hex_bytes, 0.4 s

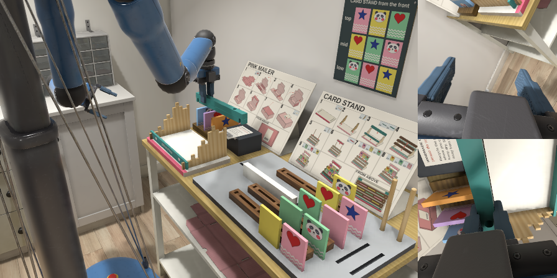R -12 472 1312, 2 100 -4, -86 0 -52, 21. L -428 536 1416, 86 50 11, -38 77 -52, 94. Base. Camera 666, 0 44 90, 100 1 0

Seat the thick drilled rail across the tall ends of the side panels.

4C69788BC7FE8207E7E10800800800800800800000800800800
